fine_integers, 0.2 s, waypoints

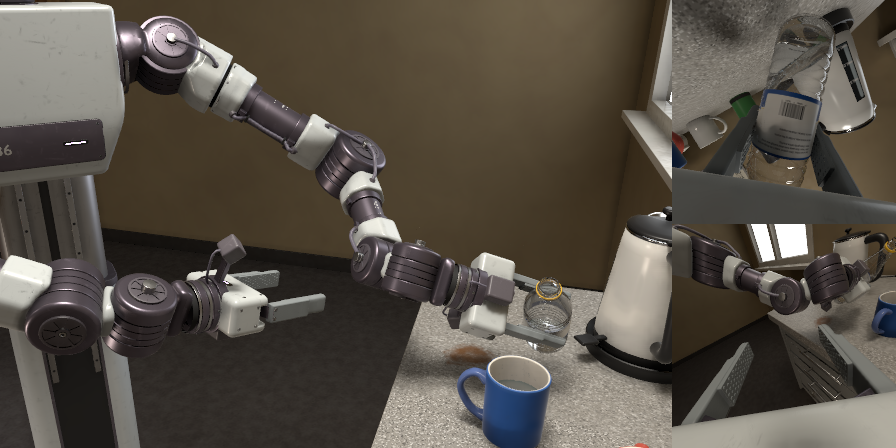R 422 275 161, -25 94 -21, 97 26 0, 88. L 596 613 111, 51 81 -30, -48 56 68, 57. Camera 1110 -28 554, -82 44 -37, 47 88 0
42246,27538,16113,-11501,-14942,-9268,8793,59630,61316,11064,-2239,20556,11882,5697

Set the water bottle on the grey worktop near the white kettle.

42256,27521,16112,-11503,-14941,-9270,8793,60662,62016,11370,-3879,20307,9551,5440
